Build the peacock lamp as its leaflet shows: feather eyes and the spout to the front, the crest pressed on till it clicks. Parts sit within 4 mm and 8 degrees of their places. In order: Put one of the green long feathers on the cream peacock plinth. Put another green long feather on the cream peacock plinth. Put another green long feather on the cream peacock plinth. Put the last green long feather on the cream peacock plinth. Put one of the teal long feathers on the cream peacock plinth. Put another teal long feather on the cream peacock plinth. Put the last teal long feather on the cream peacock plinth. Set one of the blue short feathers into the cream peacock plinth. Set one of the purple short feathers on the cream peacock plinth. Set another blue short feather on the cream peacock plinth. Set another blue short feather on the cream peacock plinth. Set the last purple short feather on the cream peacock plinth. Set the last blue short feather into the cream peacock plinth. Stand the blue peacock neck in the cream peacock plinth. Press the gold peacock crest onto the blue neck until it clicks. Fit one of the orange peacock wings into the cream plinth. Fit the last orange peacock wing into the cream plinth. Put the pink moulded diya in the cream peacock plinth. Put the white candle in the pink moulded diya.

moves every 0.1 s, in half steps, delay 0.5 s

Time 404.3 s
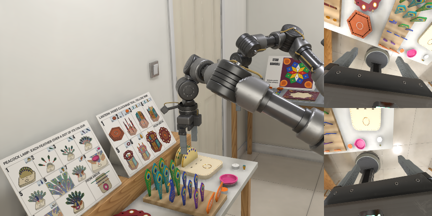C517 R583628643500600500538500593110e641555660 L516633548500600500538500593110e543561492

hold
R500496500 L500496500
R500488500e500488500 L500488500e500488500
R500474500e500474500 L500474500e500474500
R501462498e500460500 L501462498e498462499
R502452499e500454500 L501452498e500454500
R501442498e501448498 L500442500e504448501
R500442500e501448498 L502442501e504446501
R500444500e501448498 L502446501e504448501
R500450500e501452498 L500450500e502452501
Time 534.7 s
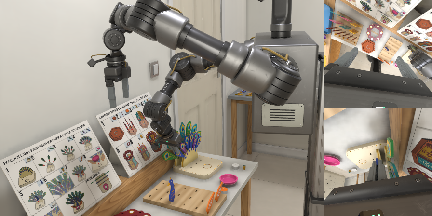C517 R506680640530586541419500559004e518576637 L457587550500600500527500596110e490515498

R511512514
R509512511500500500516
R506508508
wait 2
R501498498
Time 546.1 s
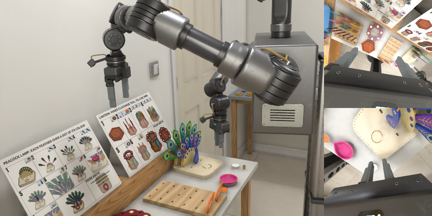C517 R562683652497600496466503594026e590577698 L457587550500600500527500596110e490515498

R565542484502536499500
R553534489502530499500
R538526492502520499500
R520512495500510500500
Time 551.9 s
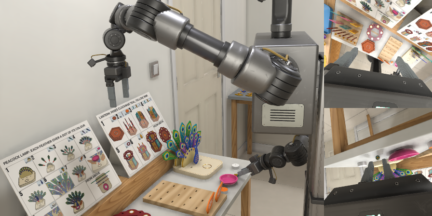C517 R579703624437557552436500423026e664634621 L457587550500600500527500596110e490515498

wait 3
R489510509500498500500
R480518519500496500500
R475522522
R480518517
R489510509
hold
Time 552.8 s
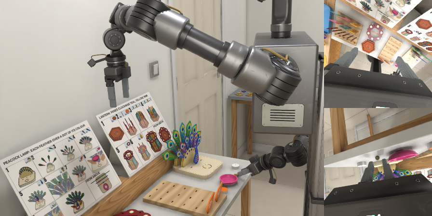C517 R578704625437557552436500423026e663635622 L457587550500600500527500596110e490515498

hold
R500500500500500500497
R498500499500500500496
hold
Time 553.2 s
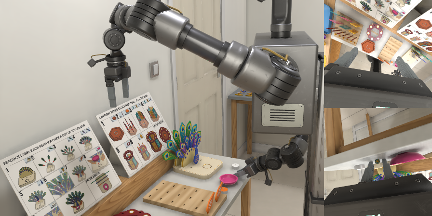C517 R574707628436557551438500422026e660636624 L457588550500600500527500596110e490515498

hold
R500500500500500500497
hold
R502500501500500500497
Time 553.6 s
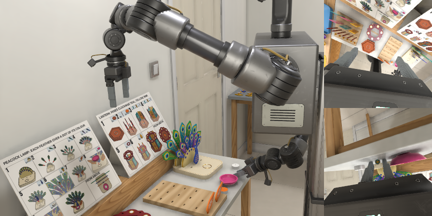C517 R574707628436557551438500422022e660636624 L457587550500600500527500596110e490515498

hold
R500500500500500500497
hold
R500498500500500500497
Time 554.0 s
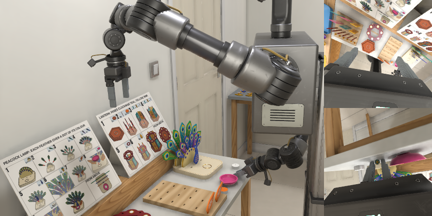C517 R574707628436557551438500422019e660636624 L457587550500600500527500596110e490515498

hold
R500500500
R500500500500500500496
R501500498500500500508
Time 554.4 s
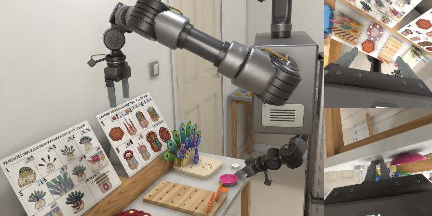C517 R574707628436557551438500422013e660636624 L457587550500600500527500596110e490515498

hold
hold
R500500500
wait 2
R500482500
R500466500
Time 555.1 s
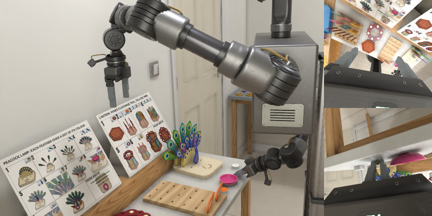C517 R574707628436557551438500422013e660636624 L457587550500600500527500596110e490515498

R501468498493500496500
R502482499484500491500
R500492500473502486500
R500496500468502482500
R500498500466502480500
R502496501465502477500
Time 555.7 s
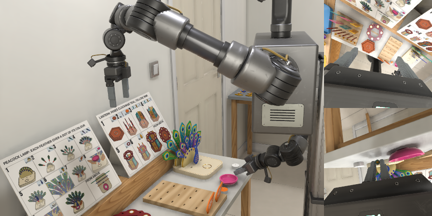C517 R574703628437559550437499422013e662635625 L457587550500600500527500596110e490515498

R501496502465504477500
R499496504465504477500
R497498503467504478500
R497500503467502476500
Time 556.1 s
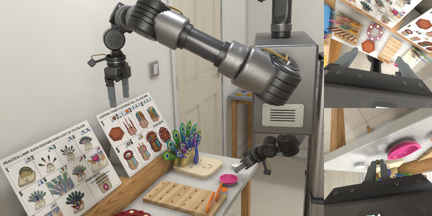C517 R574702628444574538436491424013e662632634 L457587550500600500527500596110e490515498

R498502501471502479500e422436638
R499500502475502480500
R504500501475504480500e401440609
R508502502475504478500e389448593
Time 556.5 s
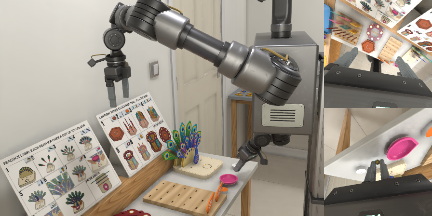C517 R574701628457588521432484428013e656627651 L457587550500600500527500596110e490515498

R511506505472506475500
R509508505471506471500
R509506505470506468500
R508504502470506466500
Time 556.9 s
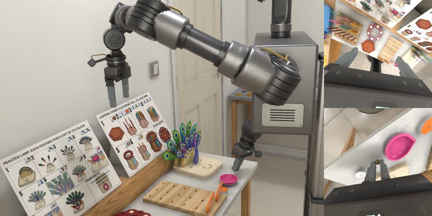C517 R573701629469595506429481433013e641616674 L457587550500600500527500596110e490515498

R508504500470506466500
R505504497470506466500
R505502497470506468500
R503500497470506468500
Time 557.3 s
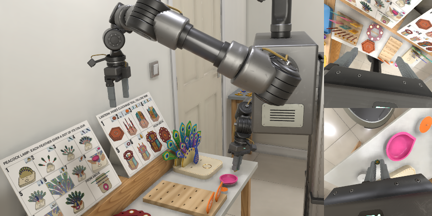C517 R574702630485598490423482439013e625611684 L457588550500600500527500596110e490515498

R505500497472506467500e452508499
R502500499476504468500
R502500499477504470500
R501504498482504476500
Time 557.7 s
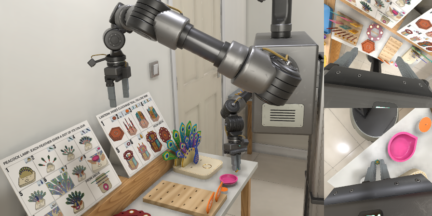C517 R575702630505596471417488445013e616611685 L457587550500600500527500596110e490515498

R501510498488502484500
R501520498e479508494
R502526499499500498515e482504497
R502522501500500500514
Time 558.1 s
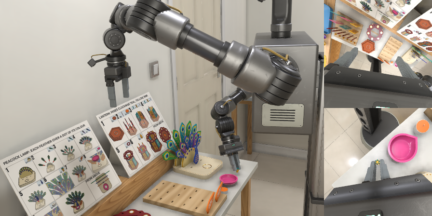C517 R576702630523586455414496449013e607613684 L457587550500600500527500596110e490515498

hold
hold
R500500500
hold
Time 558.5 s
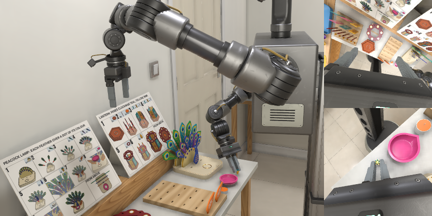C517 R576706630529582450413500450013e603615683 L457587550500600500527500596110e490515498

hold
R492482512504502501500
R487464521512504503500
R487460521523508507500
R498472508531512509500
R502482499536516513500
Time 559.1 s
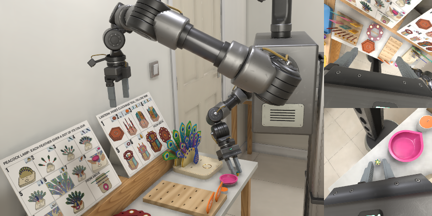C517 R576707630528582450413500450027e602616683 L457587550500600500527500596110e490515498

R506488493535516515500
R505492489535516515500
R506498487535516515500
R506504487535516515500
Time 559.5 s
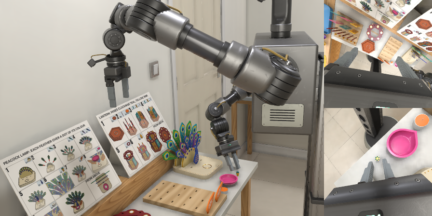C517 R574702633524587458411502454027e605611686 L457588550500600500527500596110e490515498

R506506487531514515500
R505506489525512514500
R503504490518508509500
R501502496511504505500
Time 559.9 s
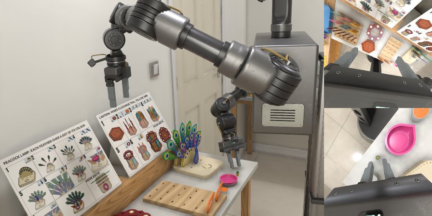C517 R575699632512597478407504464027e608611686 L457587550500600500527500596110e490515498

hold
hold
hold
hold
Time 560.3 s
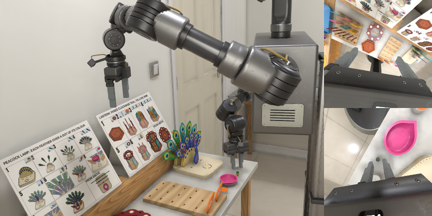C517 R576700630501600497403501474027e607616682 L457587550500600500527500596110e490515498

hold
hold
hold
R500518500
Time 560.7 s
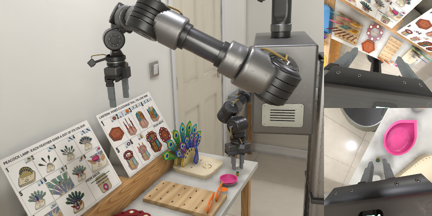C517 R576700629500600500403500475027e607617681 L457587550500600500527500596110e490515498

R500534500
R502540501
R500530500
R500516500
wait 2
R500500500500500500473
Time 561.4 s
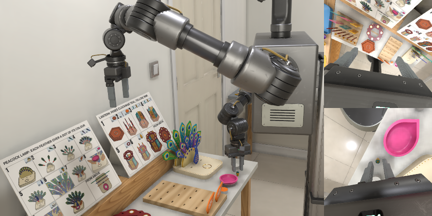C517 R576705629500600500403500475027e609619680 L457587550500600500527500596110e490515498

hold
hold
hold
hold
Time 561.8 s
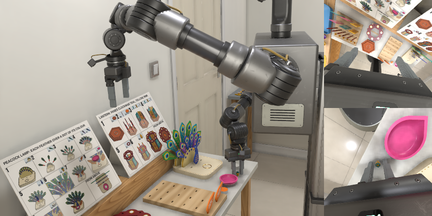C517 R576708629500600500403500475027e610619680 L457587550500600500527500596110e490515498

hold
hold
hold
R498478499500504500500
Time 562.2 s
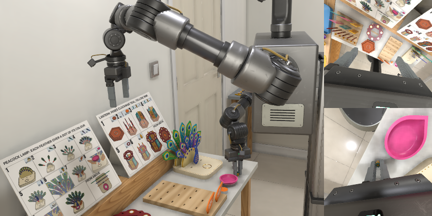C517 R576708629500600500403500475012e610619680 L457587550500600500527500596110e490515498

R493454502500510500500
R476438512500520500500e450472521
R460438522500530500500e429458527
R441440531501538498500e413444533
R430444534501540498500e414438531
R420448539501540498500e417432526
R415452542500540500500e426428524
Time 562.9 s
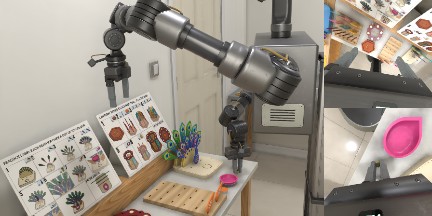C517 R575702630500600500402500479012e606617682 L457587550500600500527500596110e490515498

R410454542500540500500e430426519
R410454542500540500500e435426514
R411454541500540500500e439426509
R413456541500540500500e444432505
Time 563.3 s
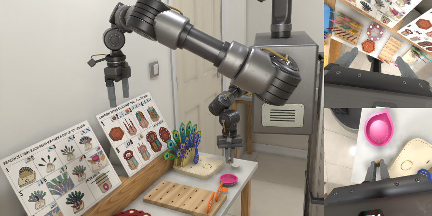C517 R564691635500600500400500503012e590605688 L457587550500600500527500596110e490515498

R420460539500538500500e455440504
R427464535500536500500e463454499
R442472529500528500500e473468498
R458480521500520500500e478478496
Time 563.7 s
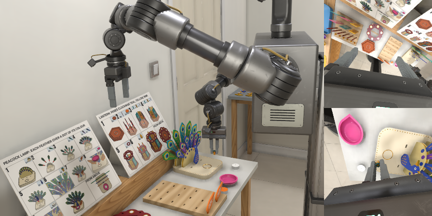C517 R545681645500600500406500533012e578591691 L457587550500600500527500596110e490515498

R480490511500512500500e490486499
R493496504
hold
hold
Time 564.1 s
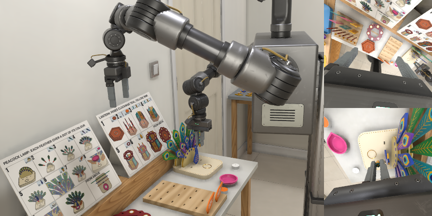C517 R530674652500600500416500555012e570581691 L457588550500600500527500596110e490515498

hold
hold
hold
hold
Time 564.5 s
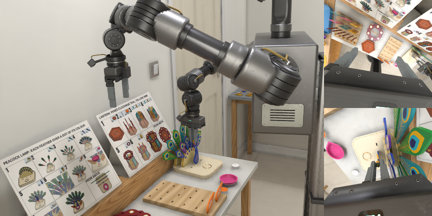C517 R528673653500600500419500559012e568580690 L457587550500600500527500596110e490515498

hold
hold
R507504510
R515510521
R515514521
R507514510
R502510501
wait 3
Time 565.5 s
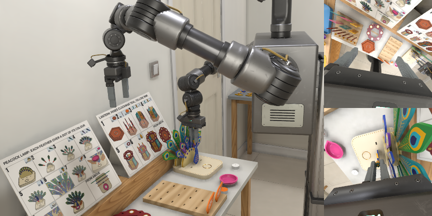C517 R529674655500600500419500559012e571580692 L457588550500600500527500596110e490515498

hold
R500508500
R500514500
R500514500
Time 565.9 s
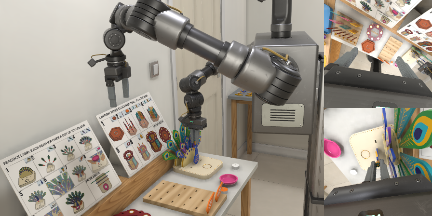C517 R530676656500600500419500559012e571581692 L457588550500600500527500596110e490515498

hold
R502506501
hold
hold
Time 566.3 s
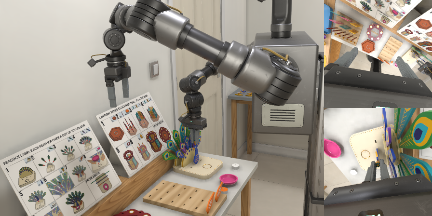C517 R530676656500600500419500559012e571581691 L457587550500600500527500596110e490515498

R502500501
R502494501
hold
hold
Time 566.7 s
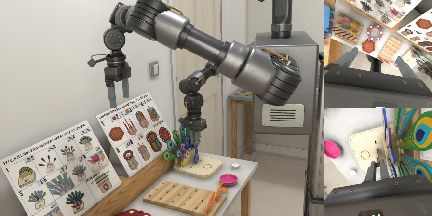C517 R529677656500600500419500559012e571582691 L457587550500600500527500596110e490515498

hold
hold
hold
hold
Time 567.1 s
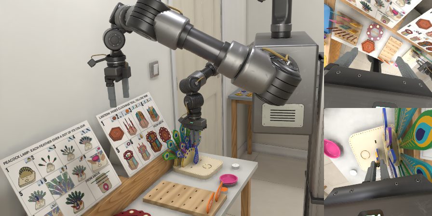C517 R530676656500600500419500559012e572581691 L457588550500600500527500596110e490515498

R500502500
R500504500500500500515
R500504500500500500512
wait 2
R501500498
hold
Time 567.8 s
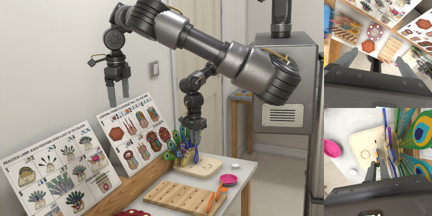C517 R530676656500600500419500559012e571581691 L457587550500600500527500596110e490515498

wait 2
R502472492498500501500
R507450477495498503496
R515454442490498507500
R526482405485496510500
R532508384480496511500
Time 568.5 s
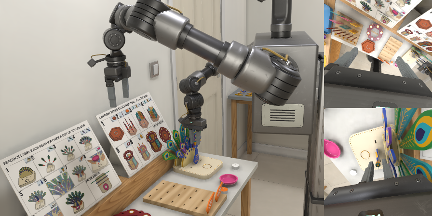C517 R530677656500600500419500559024e571582691 L457587550500600500527500596110e490515498

R533520380478494512500e504534495
R536530385475494514500e512542493
R536532385473494515500e521552492
R536534385472496517500e527562487
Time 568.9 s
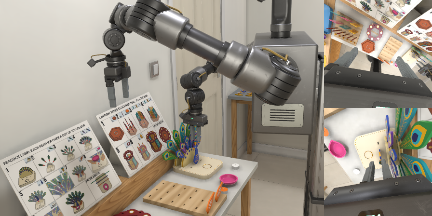C517 R532670646496600494419500558020e573580692 L457587550500600500527500596110e490515498

R535534387474496517500
R536536385476496518500
R536534385477496516500
R533532389479496515500
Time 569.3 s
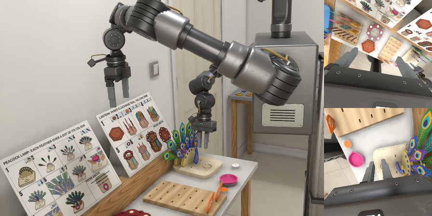C517 R538674626489597481417501555020e574588691 L457588550500600500527500596110e490515498

R530528398481496513500
R524524417486496511500
R519518443491498508500
R509510469494500505500
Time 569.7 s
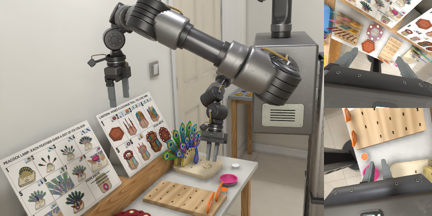C517 R545681604479591464415501552020e580602686 L457587550500600500527500596110e490515498

hold
hold
hold
hold
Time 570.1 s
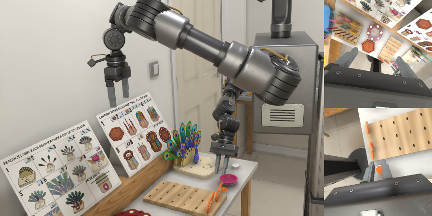C517 R551686585473585454413500550020e585615680 L457587550500600500527500596110e490515498

hold
hold
hold
R494522486e489512486
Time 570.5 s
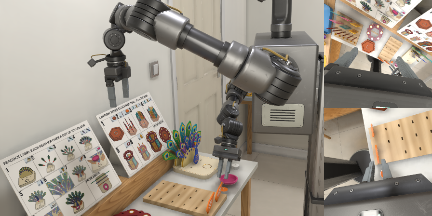C517 R551686583473584453414500550020e586617679 L457587550500600500527500596110e490515498

R486542475e485528473
R484550468500498500500
R486542475
R492526483
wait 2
R500498500500500500480
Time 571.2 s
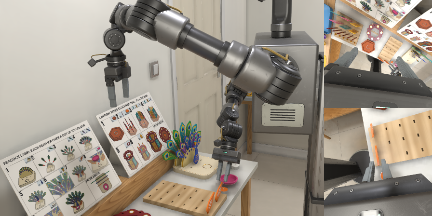C517 R549692580473584453414500550020e584621675 L457587550500600500527500596110e490515498

R500500500
hold
R500500500
hold
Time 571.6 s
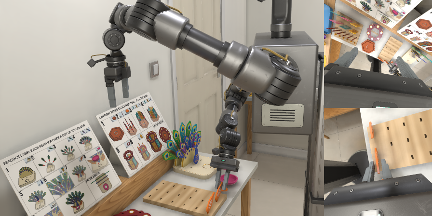C517 R548696578473584452413500550020e583623673 L457587550500600500527500596110e490515498

hold
R500476500
R501454504
R498444527500502500500
